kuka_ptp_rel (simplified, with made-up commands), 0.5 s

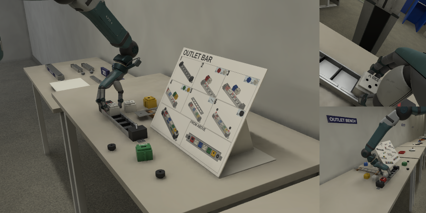R joints -19 85 54 81 -155, 513 128 895, -1 -28 -96, -100 2 0, 38, tips 15 21 124, 24 74 126, 6 74 125. Torso joints 860. Base. Camera 61 -1153 1343, 43 84 -32, 88 -47 -6

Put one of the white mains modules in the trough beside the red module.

PTP_REL {A1 0.18, A2 0.27, A3 -0.19, A4 -0.09, A5 -0.13}
GRIP(22.5)
SET_thumb({thumb_x -0.2, thumb_y -1.2, thumb_z 0.2})
SET_index({index_x -0.1, index_y 1.1, index_z -0.6})
SET_base({forward 0.0, left 0.0, turn_left -0.05})
